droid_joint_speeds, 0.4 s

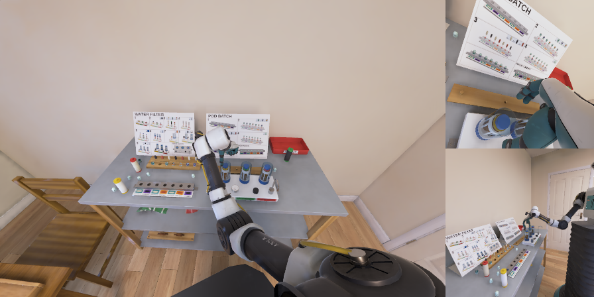R joints 35 -8 86 -34 -93 40, 567 -253 206, 0 0 -100, 68 -74 0, 72, tips 15 3 125, 24 91 126, 6 91 125, -10 40 67, -21 39 60. Torso joints 461. Base. Head -22 40. Camera 70 -35 723, 71 -29 -64, -38 -93 0

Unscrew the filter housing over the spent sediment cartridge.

[-0.14, 0.02, -0.13, 0.02, 0.23, 0.13, 0.26, 0.000, -0.002, 0.000, -0.002, -0.004, 0.000, 0.000, 0.001, -0.001, 0.000, 0.000, -0.002, -0.001, 0.000, -0.002, 0.000, 0.000, 0.000, 0.000, 0.00, 0.00]
